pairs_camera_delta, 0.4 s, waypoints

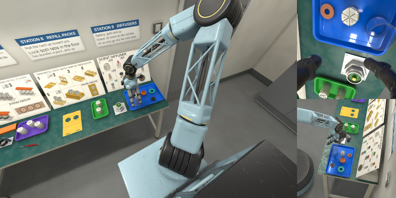R -150 -53 948, -19 53 83, 51 77 -38, 74, tips 0 -56 176, 30 124 157, 0 41 178, -30 125 157. Camera 845, 0 -62 -79

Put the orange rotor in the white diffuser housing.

position x=+31 y=-22 z=+10 rotation rx=+9.5 ry=-21.4 rz=-26.2 grip=-18 thumb thumb_x=+0 thumb_y=+16 thumb_z=+0 index index_x=+0 index_y=+0 index_z=+0 middle middle_x=+0 middle_y=-3 middle_z=+0 ring ring_x=+0 ring_y=+0 ring_z=+0
